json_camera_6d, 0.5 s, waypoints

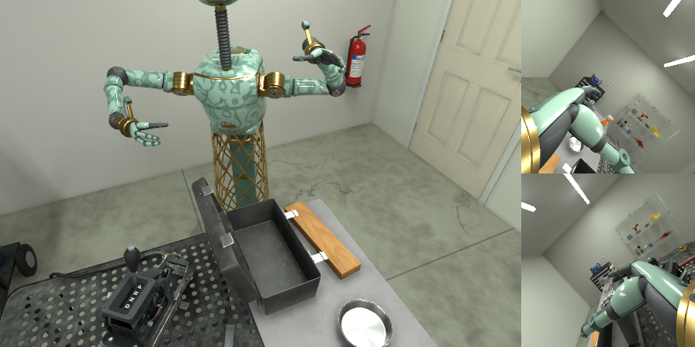R -308 -127 999, 100 2 -3, -3 58 -81, 81, tips 13 -10 103, 18 89 104, 3 90 105. L 154 -306 905, -53 54 -65, -85 -32 43, 81, tips 12 31 89, 18 -110 90, 3 -110 91. Camera 905, -4 -78 -63
{"right": {"position": [-0.308, -0.127, 0.999], "rotation": [-0.004, -0.815, -0.580, -0.031, 0.580, -0.814], "gripper": 0.081, "thumb": [0.013, -0.010, 0.103], "index": [0.018, 0.089, 0.104], "middle": [0.003, 0.090, 0.105]}, "left": {"position": [0.154, -0.306, 0.905], "rotation": [-0.022, -0.781, -0.625, -0.847, -0.317, 0.426], "gripper": 0.081, "thumb": [0.012, 0.031, 0.089], "index": [0.018, -0.110, 0.090], "middle": [0.003, -0.110, 0.091]}}

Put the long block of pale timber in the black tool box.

{"right": {"position": [-0.304, -0.038, 1.070], "rotation": [-0.002, -0.816, -0.578, -0.032, 0.578, -0.815], "gripper": 0.081, "thumb": [0.013, -0.010, 0.103], "index": [0.018, 0.089, 0.104], "middle": [0.003, 0.090, 0.105]}, "left": {"position": [0.158, -0.218, 0.977], "rotation": [-0.022, -0.781, -0.624, -0.848, -0.316, 0.426], "gripper": 0.081, "thumb": [0.013, 0.031, 0.089], "index": [0.018, -0.110, 0.090], "middle": [0.003, -0.111, 0.091]}}
